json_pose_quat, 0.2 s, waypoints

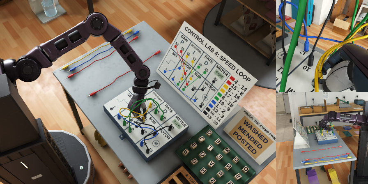R -195 -533 88, -45 -19 -87, -43 90 2, 1, tips 14 30 104, 13 49 106, 6 38 53, -9 36 48, -18 34 43. Base. Camera -690 -292 1170, 49 -21 -85, -39 -92 1
{"arm": {"position": [-0.195, -0.533, 0.088], "rotation": [0.250, 0.214, -0.943, 0.044], "gripper": 0.001, "thumb": [0.014, 0.030, 0.104], "index": [0.013, 0.049, 0.106], "middle": [0.006, 0.038, 0.053], "ring": [-0.009, 0.036, 0.048], "little": [-0.018, 0.034, 0.043]}, "base": [0.000, 0.000, 0.000]}

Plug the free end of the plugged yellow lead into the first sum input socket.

{"arm": {"position": [-0.194, -0.536, 0.078], "rotation": [0.246, 0.214, -0.944, 0.045], "gripper": 0.000, "thumb": [0.017, 0.059, 0.089], "index": [0.019, 0.020, 0.090], "ring": [-0.009, 0.036, 0.047], "little": [-0.018, 0.036, 0.043]}}
